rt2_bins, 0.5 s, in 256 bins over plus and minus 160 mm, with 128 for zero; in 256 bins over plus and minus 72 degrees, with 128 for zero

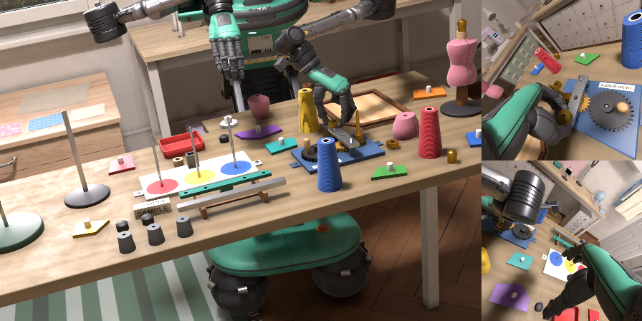R 451 -95 205, 1 -1 -100, 100 0 1, 96, tips 15 -12 123, 21 106 124, 4 106 125, -13 107 122, -28 104 102. L 570 114 67, 0 -2 -100, -55 -84 1, 22, tips 15 -27 124, 24 -64 126, 6 -63 125, -10 -43 56, -22 -42 51. Camera 2001 -187 671, -91 4 -42, 11 98 -14

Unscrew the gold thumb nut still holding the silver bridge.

0 128 128 128 128 128 128 0 128 128 128 128 128 128 128 128 128 128 128 128 128 128 128 128 128 128 128 128 147 240 129 115 124 127 134 126 128 134 125 128 128 128 128 128 128
